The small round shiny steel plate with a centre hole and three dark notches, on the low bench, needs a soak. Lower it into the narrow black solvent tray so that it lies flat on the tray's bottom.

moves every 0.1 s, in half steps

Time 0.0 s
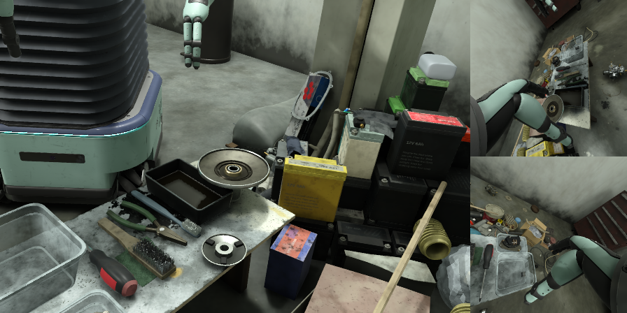C530 R436536356500600500505500400081t513490603i518589604m503590605e366491410 L484551430500600500495500600081t513510603i518411604m503411605e484475519

R498496501 L498496501
R500504503e508514512 L500504503
R500520503e516540528 L498518504e508514493
R498530501e520558536 L500526503502500499500e510520494
R500518500500500500500e522552531 L499518498500500500500e509520495
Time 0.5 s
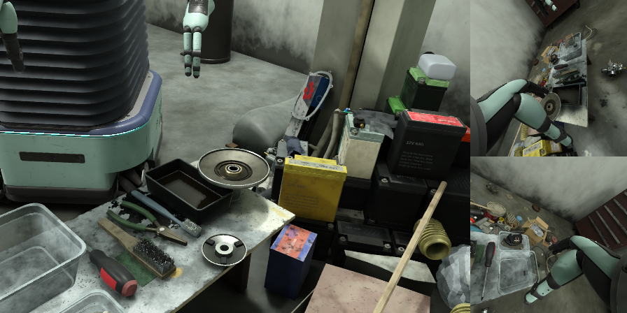C530 R436542356500600501505501400081t513490603i518589604m503590605e368499415 L484556431500600501495499600081t513510603i518411604m503411605e486477519

R499498498e519528526 L499502496
R497490500497500500500e512506516
hold
hold
hold
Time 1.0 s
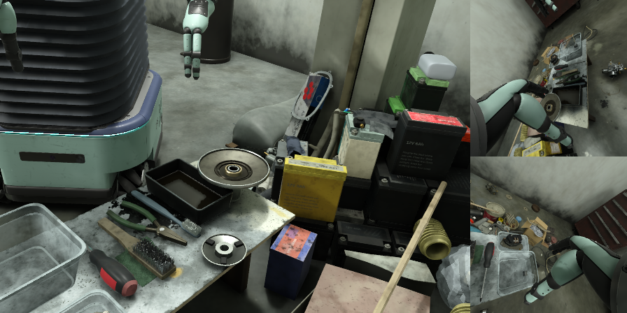C530 R436541356500600500505500400081t513490603i518589604m503590605e371502419 L484556430500600500495500600081t513510603i518411604m503411605e486478518

L504504483t500498501i500502501m500503500
L510510462499496498500t500495501i500503501m500502500
L517520440500494500500t500482504i500512503m500506501
L522524421500492500500t500497501i500502501m500501500
L524528411499490498500t500502500m500501500
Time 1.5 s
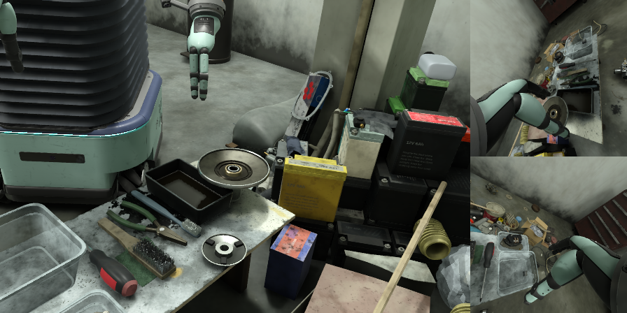C530 R436541356500600500505500400081t513490603i518589604m503590605e371503419 L488562415500600500490500599072t513501606i518417606m504415606e488489508

L525530407499488498500
L527530408500486500500
L525532410500486500500
L525534410499484498500t500501500
L525534410499484498500
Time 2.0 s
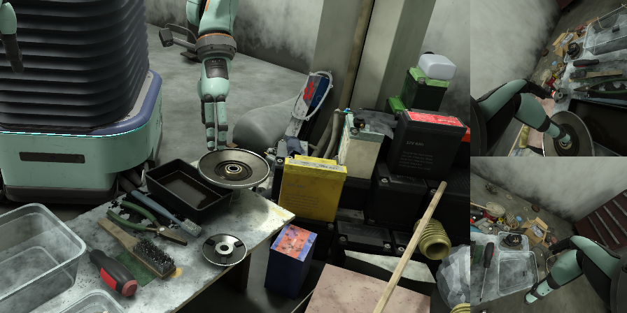C530 R436541356500600500505500400081t513490603i518589604m503590605e371503419 L496572389499600500476500597079t513507604i518416606m504414605e487504485

L525538410499486498500
L525542413499488498500
L523546417499488498500
L521552424500490497500
L516556439500492497500
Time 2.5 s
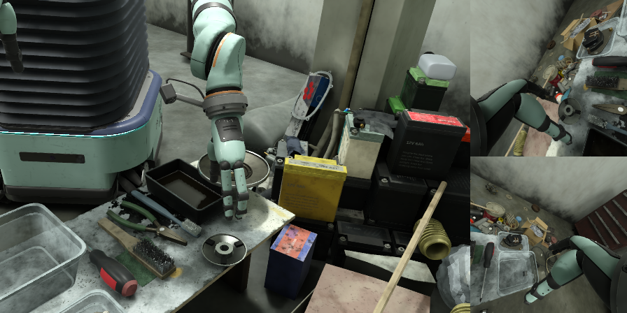C530 R436541356500600500505500400081t513490603i518589604m503590605e371503419 L502585368500600500467500594079t513507604i518416606m504414605e485510456

L512554456499494498500
L508542475
L503528492
L500514500
hold
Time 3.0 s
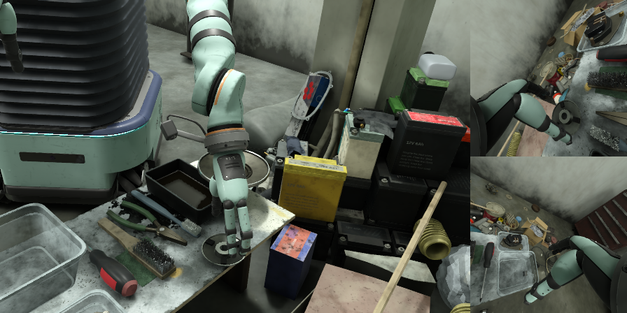C530 R436541356500600500505500400081t513490603i518589604m503590605e371503419 L504596361500600500464500593079t513507604i518416606m504414605e484509442

hold
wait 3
L500492503
hold
hold
hold
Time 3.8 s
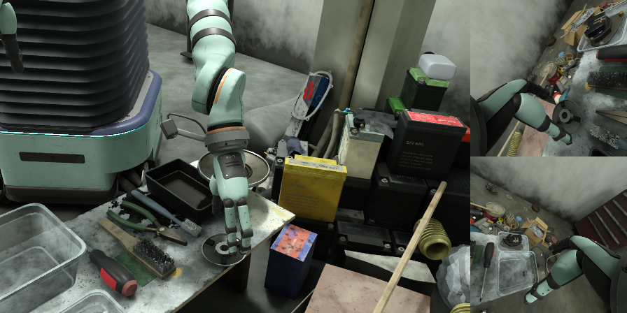C530 R436541356500600500505500400081t513490603i518589604m503590605e371503419 L504596361500600500464500593079t513507604i518416606m504414605e484509443

L498510501
L497524503
L497530503
L497528500
L500522500
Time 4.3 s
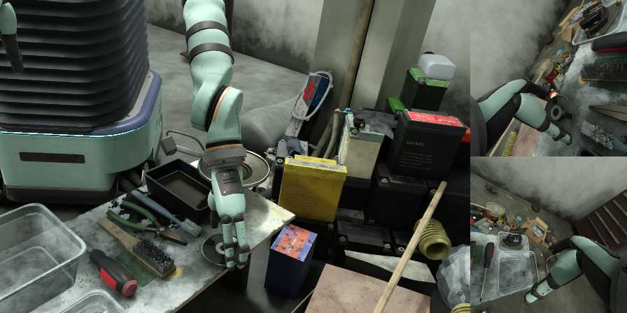C530 R436541356500600500505500400081t513490603i518589604m503590605e371503419 L503603361500600500464500593079t513507604i518416606m504414605e483508436

L500514500
L498504501
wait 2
Lt500497500m500502500
Lt500495500i500502500m500504500
Li500502500m500504500
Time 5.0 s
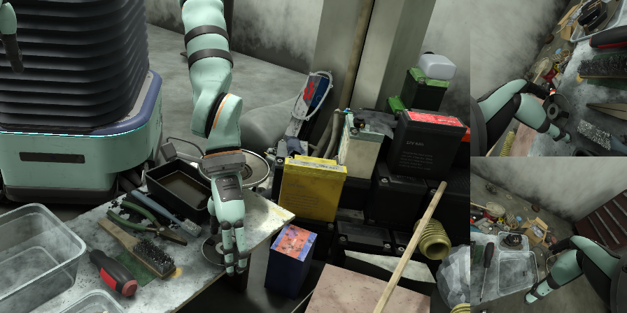C530 R436541356500600500505500400081t513490603i518589604m503590605e371503419 L503605361500600500464500593075t513504605i518416606m504416605e483507431

Lt500496500m500505500
Lt500496500i500498499m500505500
Lt500495500i500497498m500505500
Lt500501500i500492498m500505500
Lt500499500i500494498m500501500
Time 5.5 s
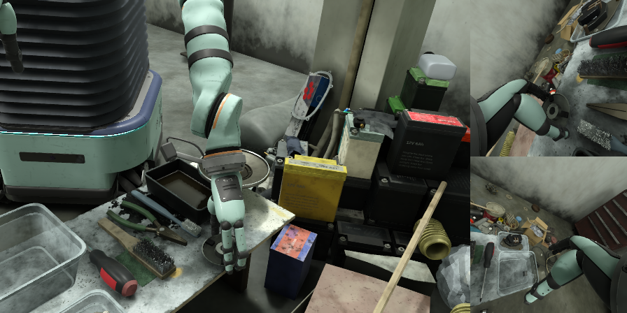C530 R436541356500600500505500400081t513490603i518589604m503590605e371503419 L503605361500600500464500593067t513500604i518419607m504422605e483507431

Lt500494501i500497500m500501500
Lt500489501i500503501m500501500
Lm500502500
Lt500493500m500504500
Lm500506500
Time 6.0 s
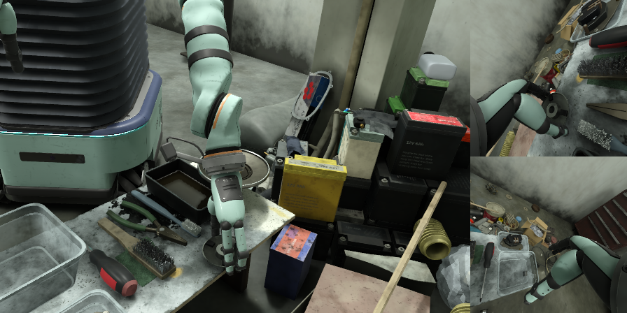C530 R436541356500600500505500400081t513490603i518589604m503590605e371503419 L503605361500600500464500593066t513497605i518418606m503420605e483507431

Lt499495500
hold
hold
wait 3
L498492501
hold
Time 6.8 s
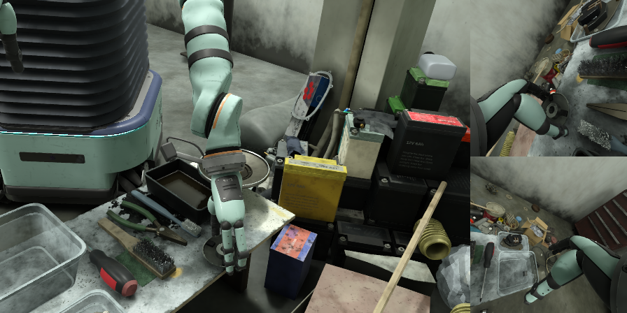C530 R436541356500600500505500400081t513490603i518589604m503590605e371503419 L503605361500600500464500593066t513497605i518418606m503420605e483507431

hold
L498476501
L497454505
L489434518500502500500
L481422530
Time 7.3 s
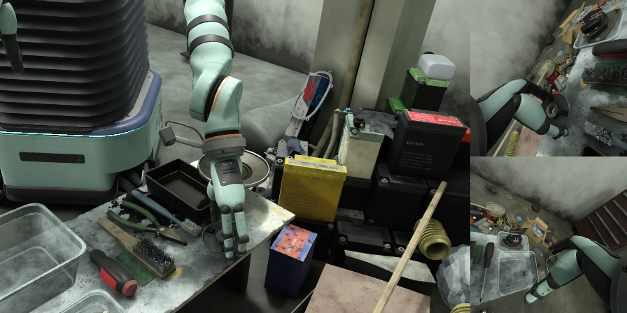C530 R436541356500600500505500400081t513490603i518589604m503590605e371503419 L503599362500600500464500593065t513497605i518418607m503420605e483510444

L471428549500504500500
L461442565
L455458573500504500500e493496590
L452472579500506500500e502490585
L449484581501506502500e500486579
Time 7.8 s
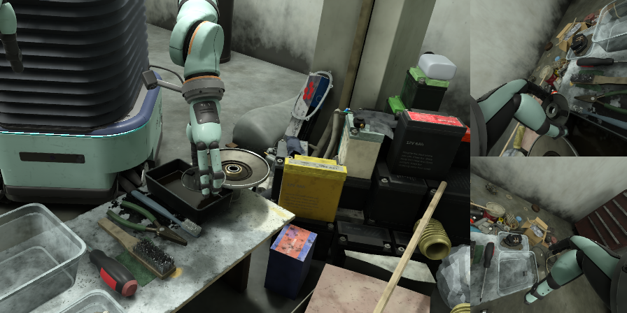C530 R436541356500600500505500400081t513490603i518589604m503590605e371503419 L492583380501600500468500595065t513497605i518418607m503420605e480510470

L449492581500506503500e497482574
L453500575e500480561
L458506568500502500500e504482547
L469508550e506488532
L481506533e502494517
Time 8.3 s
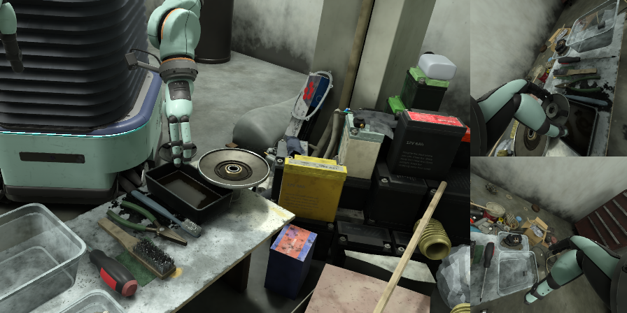C530 R436541356500600500505500400081t513490603i518589604m503590605e371503419 L480584399500600500471500596065t513497605i518418607m503420605e480505486

L489502515
L497498505
hold
hold
hold
hold
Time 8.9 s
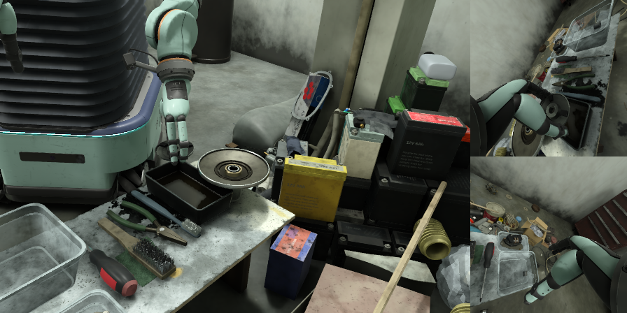C530 R436541356500600500505500400081t513490603i518589604m503590605e371503419 L479585401500600500471500596065t513497605i518418607m503420605e480505488

L500498500
hold
L499498498
hold
L498496501
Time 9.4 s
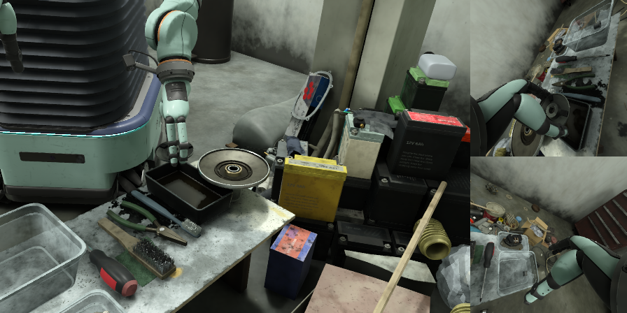C530 R436541356500600500505500400081t513490603i518589604m503590605e371503419 L479585400500600500471500596065t513497605i518418607m503420605e480505487

hold
L500504500t498495500i500501500m501506500
L497520497
L497530497e506508476
L502530499t499493500e512506477
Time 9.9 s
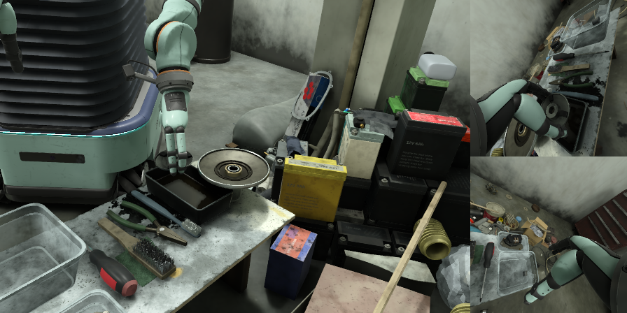C530 R436541356500600500505500400081t513490603i518589604m503590605e371503419 L479590400500600500471500596065t512498605i518419606m504420606e480506485

L506528500e506506479
L507524499e501506480
L510522499
L509522498t501493500i500502500
L507524496
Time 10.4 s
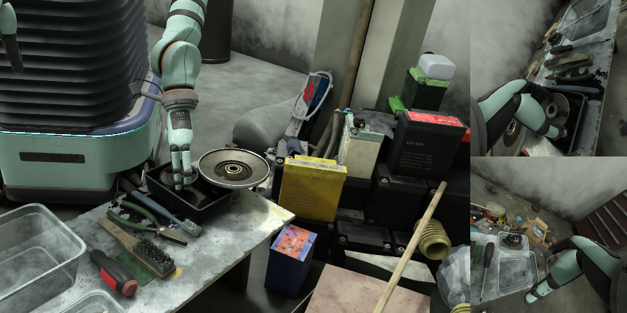C530 R436541356500600500505500400081t513490603i518589604m503590605e371502419 L481598400500600500471500596065t512497604i518419606m504420606e480508480

L506526498
L505524496
L503520497
L500512500t501492501m500506500
hold
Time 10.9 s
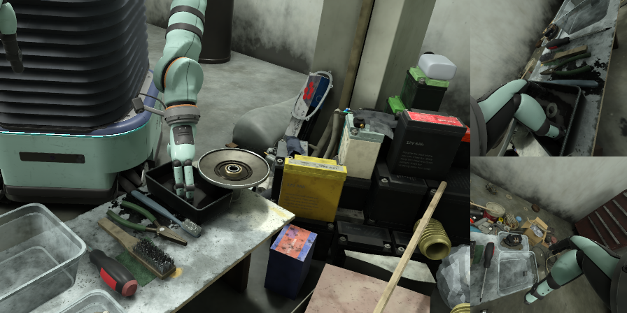C530 R436541356500600500505500400081t513490603i518589604m503590605e371502419 L482605399500600500471500596065t513497605i518419606m504420606e478509475

hold
hold
hold
L500498500t500493500m500505500
Lt499499500i499500500m500502500
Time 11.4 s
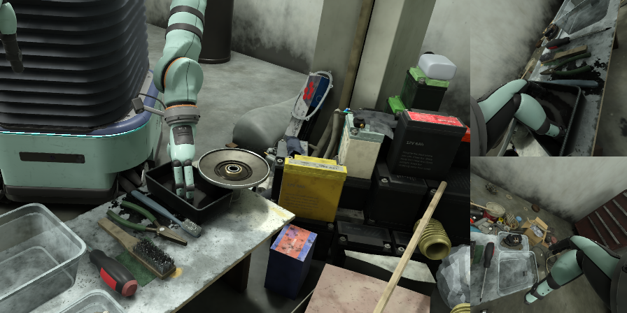C530 R436541356500600500505500400081t513490603i518589604m503590605e371502419 L482605399500600500471500596065t513497605i518419606m504420606e478510474

Lt499505500i500499500m500498500
Lt499507500i500498499m500497500
hold
hold
L500486500
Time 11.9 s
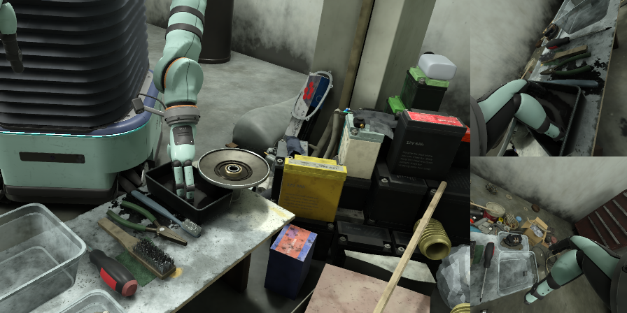C530 R436541356500600500505500400081t513490603i518589604m503590605e371502419 L482604399500600500471500596074t512504605i518417605m504418606e478510474

L500470500499500498500
L498450501
L498428501
L498414504t500506498i500494499m500493499
L500408506m500493500e532478541
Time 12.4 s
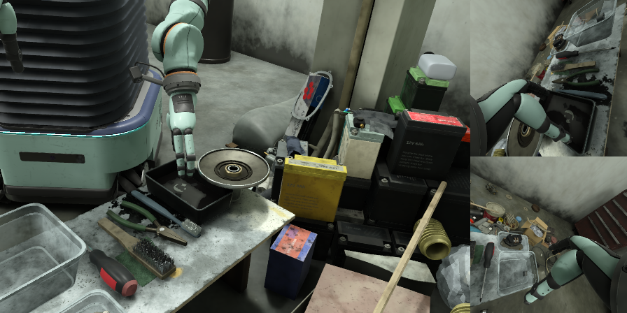C530 R436541356500600500505500400081t513490603i518589604m503590605e371502419 L482587399500600500471500596080t512507604i518414605m504414605e483506484

L496410511i500495499e527476540
L493418522
L492434525
L493456522
L496476517
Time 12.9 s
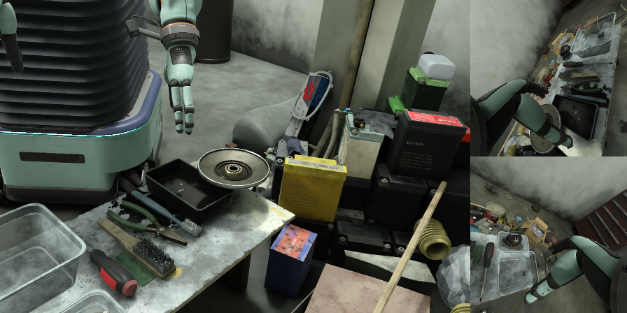C530 R436541356500600500505500400081t513490603i518589604m503590605e371502419 L480570404500600500471500596081t512510603i518411604m504410606e486500495

hold
L500496503
hold
hold
hold
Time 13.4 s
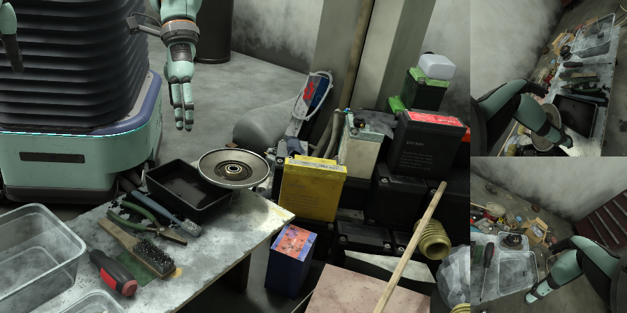C530 R436541356500600500505500400081t513490603i518589604m503590605e371502419 L480570405500600500471500596081t512510603i518411604m504410605e486499496

hold
hold
hold
hold
hold
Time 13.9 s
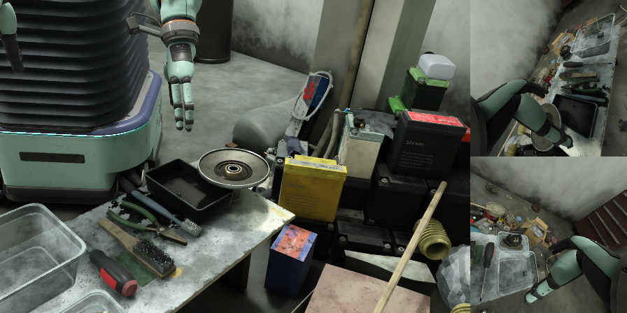C530 R436541356500600500505500400081t513490603i518589604m503590605e371503419 L480570405500600500471500596081t512510603i518411604m504410606e486499496

hold
hold
hold
hold
hold
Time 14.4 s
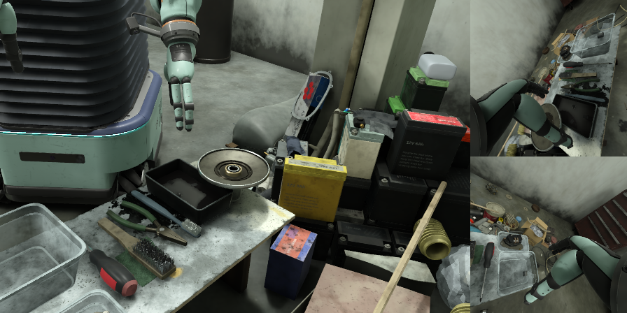C530 R436541356500600500505500400081t513490603i518589604m503590605e371502419 L480570405500600500471500596081t512510603i518411604m504410606e486499496

hold
hold
hold
hold
hold
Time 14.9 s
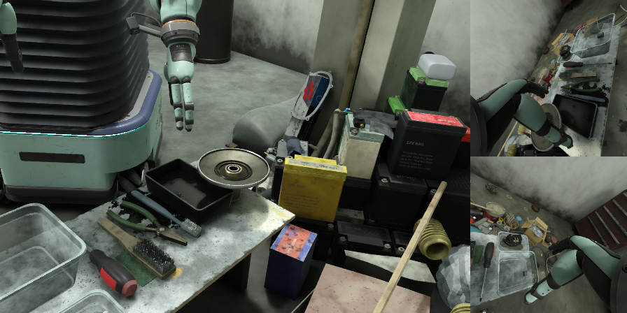C530 R436541356500600500505500400081t513490603i518589604m503590605e371503419 L480570405500600500471500596081t512510603i518411604m504410605e486499496

done
